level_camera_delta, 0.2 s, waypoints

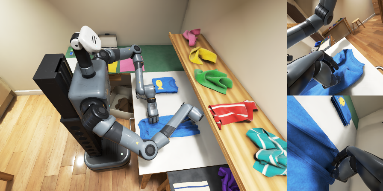R 406 881 494, 39 90 -20, 4 20 98, 14, tips 17 32 124, 25 62 125, 6 62 125, -14 62 121. L 95 875 499, 3 99 -16, -25 17 95, 19, tips 17 -29 123, 25 -64 125, 6 -64 125, -14 -64 121. Base. Camera 1721, 4 77 64, 100 -5 0

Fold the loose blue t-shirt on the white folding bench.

R495496498511512502500t500499500i500500500m500500500r500500500 L505493510500491500499t500500500i500500500m500500500r500501500 B500500500
